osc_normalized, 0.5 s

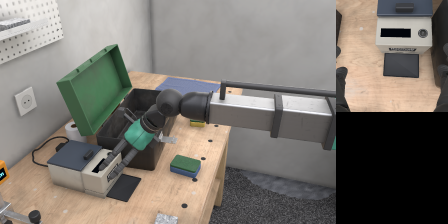R -19 854 150, -8 63 -77, 100 7 -5, 126, tips 18 -81 143, 18 81 143, -18 81 143, -18 -81 143. Camera -626 476 691, 82 30 -49, 34 -94 -1

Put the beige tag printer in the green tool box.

[0.037, 0.085, -0.011, -0.011, -0.069, -0.094, -1.00, 0.000, 0.000, 0.000, 0.000, 0.000, 0.000, 0.000, 0.000, 0.000, 0.000, 0.000, 0.000]
